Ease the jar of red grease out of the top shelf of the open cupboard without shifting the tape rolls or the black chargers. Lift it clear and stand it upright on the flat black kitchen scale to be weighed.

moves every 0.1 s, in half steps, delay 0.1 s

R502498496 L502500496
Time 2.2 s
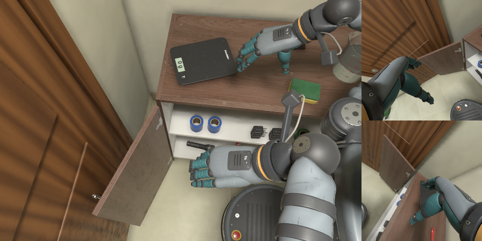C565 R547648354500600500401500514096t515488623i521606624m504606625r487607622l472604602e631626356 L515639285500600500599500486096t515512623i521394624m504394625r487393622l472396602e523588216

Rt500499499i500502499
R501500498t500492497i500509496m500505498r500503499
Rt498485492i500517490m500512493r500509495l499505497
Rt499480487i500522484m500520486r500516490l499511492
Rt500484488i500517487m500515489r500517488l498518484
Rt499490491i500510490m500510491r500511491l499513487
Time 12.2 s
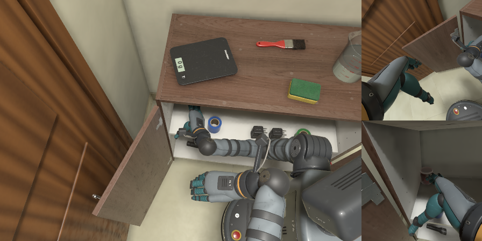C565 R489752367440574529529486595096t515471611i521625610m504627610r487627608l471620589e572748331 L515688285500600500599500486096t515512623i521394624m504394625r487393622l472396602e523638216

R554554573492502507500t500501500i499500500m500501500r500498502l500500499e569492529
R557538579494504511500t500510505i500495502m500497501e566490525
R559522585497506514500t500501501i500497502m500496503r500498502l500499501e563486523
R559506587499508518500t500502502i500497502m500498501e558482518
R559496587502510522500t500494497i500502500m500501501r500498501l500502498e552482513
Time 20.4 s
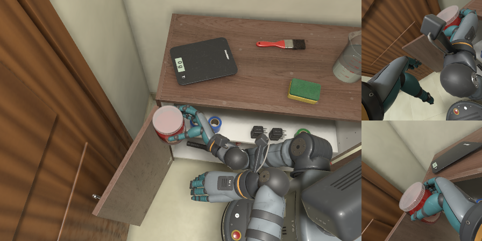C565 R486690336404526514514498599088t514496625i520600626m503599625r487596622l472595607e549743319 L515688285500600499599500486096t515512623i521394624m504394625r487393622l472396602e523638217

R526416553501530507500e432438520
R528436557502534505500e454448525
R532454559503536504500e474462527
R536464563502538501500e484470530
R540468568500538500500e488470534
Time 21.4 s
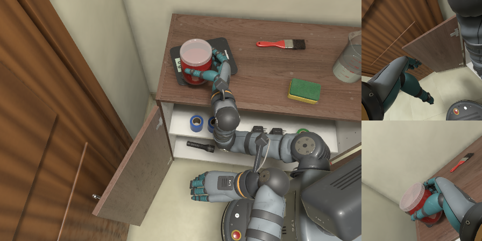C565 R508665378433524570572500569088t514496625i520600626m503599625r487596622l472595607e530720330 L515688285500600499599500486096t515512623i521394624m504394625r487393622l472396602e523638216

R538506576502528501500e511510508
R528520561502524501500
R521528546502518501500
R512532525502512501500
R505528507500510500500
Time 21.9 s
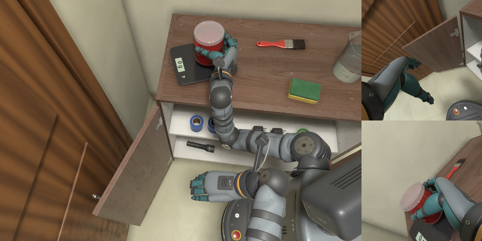C565 R517671396450524584586499551088t514496625i521600626m503599625r487597622l472595607e534723333 L515688285500600499599500486096t515512623i521394624m504394625r487393622l472396602e523637216

R501514498
hold
hold
hold
R501500498504500502500
R503506499505500503500
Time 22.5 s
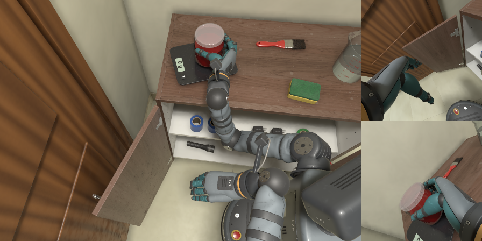C565 R517674397453524585588499548088t514496625i521600626m503599625r487597622l472595607e536726333 L515688285500600499599500486096t515512623i521394624m504394625r487393622l472396602e523637216

R503508499508500502500t503538500i501482502m500484500r500493501
R504508497508500502500
R504508497507500504500
R504508497505500503500
R502508496
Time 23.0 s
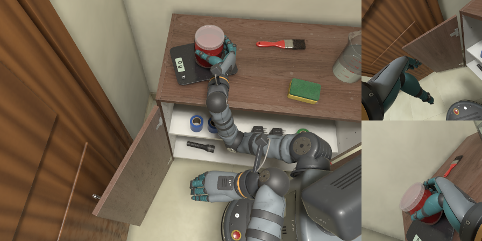C565 R517677397453518586588498548088t514496625i521600626m503598626r487596622l472595607e540731332 L515688285500600499599500486096t515512623i521394624m504394625r487393622l472396602e523637216

R502508496
R501508498
R503508499
R503510499
R501496498500500500500
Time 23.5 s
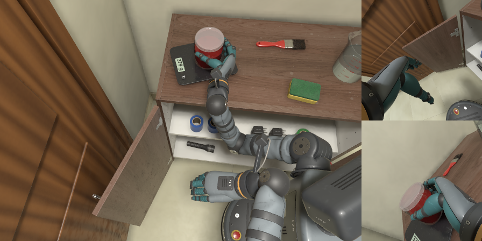C565 R517679397453517587588498548088t515496625i521600626m503598626r487596622l472595607e542733331 L515688285500600500599500486096t515512623i521394624m504394625r487393622l472396602e523637216

Rt499538500m500485500r500494501
hold
hold
hold
hold
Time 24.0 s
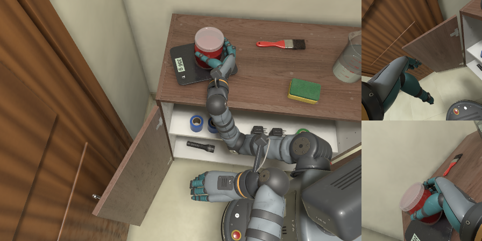C565 R517679397453517586588498548088t515496625i521600626m503598626r487596622l472595607e542733331 L515688285500600499599499486096t515512623i521394624m504394625r487393622l472396602e523638216

R503500499t500528502i500487502m501488500r501496500
R503500499500500500500t500509501i500496501m500496500r500498500
Rt500499500i500501500m500501500r500501500
R501498498i500502500r500502500l500502499
Rt500499500i500502500m500502500r500502500
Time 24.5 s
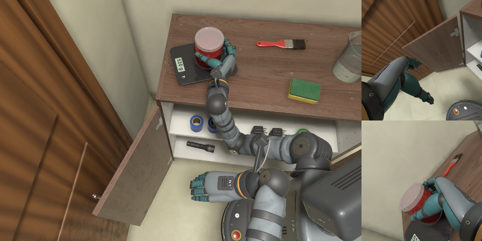C565 R517679397453517587588498548090t515494625i521600626m503599626r487596622l472595607e542733331 L515688285500600499599500486096t515512623i521394624m504394625r487393622l472396602e523637216

Rt500499500i500502500m500503500r500503500l500503499
Rt500495498i500504498m500507499r500507500l500505498
Rt500487493i500508496m500512496r500514496l500510495
Rt500487494i500513493m500511496r500513495l501509494
Rt500492495i500515491m501507496r500509495l500511492
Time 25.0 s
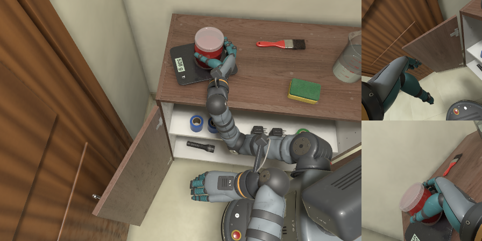C565 R517679397453517587588498548096t515488623i521604625m503607624r487605622l472601604e542733331 L515688285500600499599500486096t515512623i521394624m504394625r487393622l472396602e523638216

Rt500497499i500509495
Ri500501498l498507495
R503496495t500498499i500501499m500503498r501504498l499506496
R512486482500502500500t500493496i500506495m500509494r501509494l499509492
R518474467500504500500t502487491i500513490m500511492r500514490l498512489
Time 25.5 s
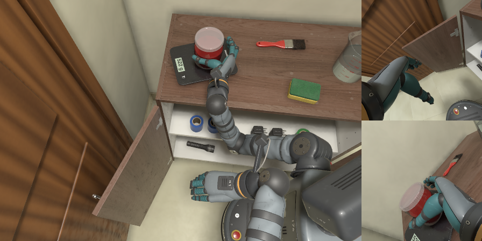C565 R517679397453517586588498548096t515479618i521615619m504615620r487615616l472611598e542733331 L515688285500600499599500486096t515512623i521394624m504394625r487393622l472396602e523638216

R522468455502506501500t499487489i500513489m500511491r500510492
R523466449501506503500t500492493i500508493m500509493r500508493l498507492
R524468447t499497496
R523470449502504501500t500499498
R521474454
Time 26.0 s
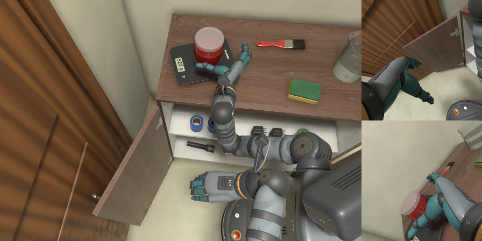C565 R523671385456517588590498545096t515465608i521629607m504630609r488630605l470624584e536729328 L515688285500600499599500486096t515512623i521394624m504394625r487393622l472396602e523638216

R517480464
R509488480
hold
hold
R503500499
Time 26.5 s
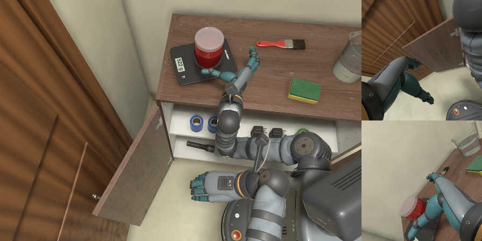C565 R526666378458516589590498543096t515464606i521629607m504631608r488631604l469625583e533726325 L515688285500600499599500486096t515512623i521394624m504394625r487393622l472396602e523637217

hold
hold
hold
hold
hold
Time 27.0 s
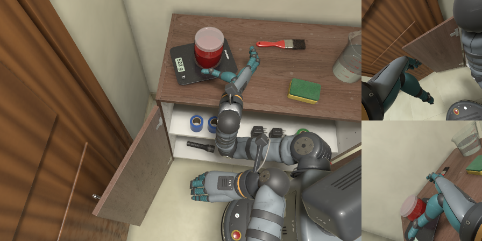C565 R526667378458516589590498543096t515464606i521629607m504631608r488631604l469625583e533726326 L515688285500600499599500486096t515512623i521394624m504394625r487393622l472396602e523637217

hold
hold
hold
hold
hold
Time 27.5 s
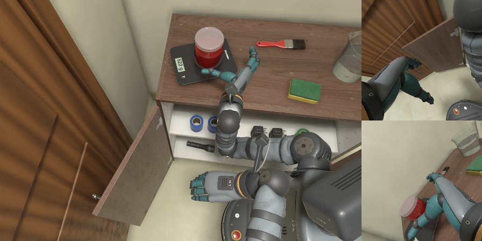C565 R526667378458516589590498543096t515464606i521629607m504631608r488631604l469625583e533726326 L515688285500600499599500486096t515512623i521394624m504394625r487393622l472396602e523638216

done
